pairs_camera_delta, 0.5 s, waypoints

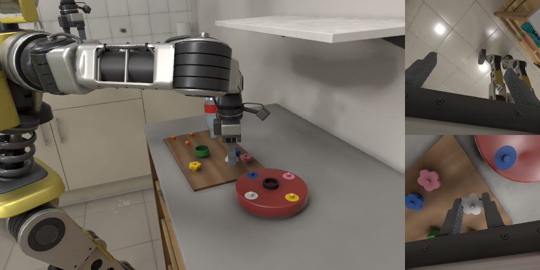R 80 64 829, 7 91 40, -6 40 -91, 32. L -500 -355 1215, 7 92 40, 73 23 -65, 110. Base. Camera 450, -7 -91 -40

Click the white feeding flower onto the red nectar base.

R: position x=+22 y=+23 z=-110 rotation rx=-0.1 ry=+0.0 rz=+0.0 grip=-31 | L: position x=+0 y=+0 z=+0 | base forward=+0 left=+0 turn_left=+0.0
